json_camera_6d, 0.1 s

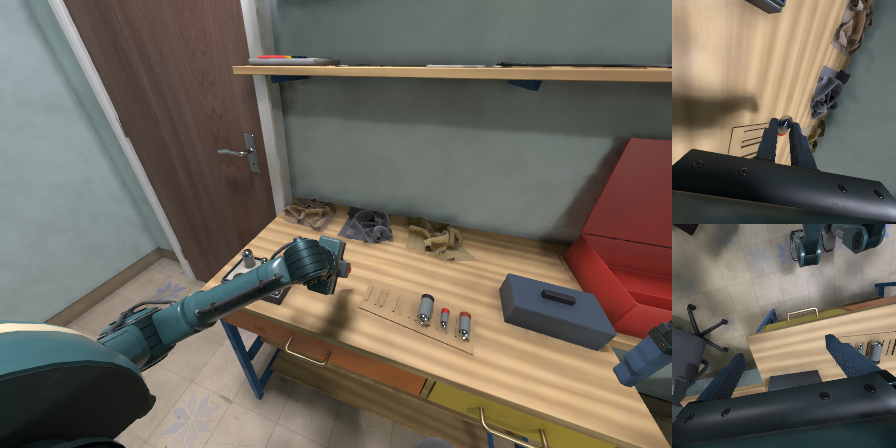R 411 193 272, 0 83 56, -94 -19 28, 110. L 8 106 584, 27 21 94, 25 -96 15, 17. Base. Head 20 34. Camera 1311, 0 -83 -57
{"right": {"position": [0.411, 0.193, 0.272], "rotation": [-0.344, 0.531, -0.775, -0.939, -0.194, 0.283], "gripper": 0.110}, "left": {"position": [0.008, 0.106, 0.584], "rotation": [-0.930, -0.190, 0.313, 0.245, -0.958, 0.147], "gripper": 0.017}, "base": [0.000, 0.000, 0.000], "head": [0.351, 0.600]}

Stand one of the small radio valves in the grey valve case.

{"right": {"position": [0.411, 0.193, 0.272], "rotation": [-0.343, 0.531, -0.775, -0.939, -0.194, 0.284], "gripper": 0.110}, "left": {"position": [-0.010, 0.101, 0.587], "rotation": [-0.878, -0.348, 0.328, 0.397, -0.913, 0.096], "gripper": 0.014}, "base": [0.000, 0.000, 0.000], "head": [0.351, 0.600]}
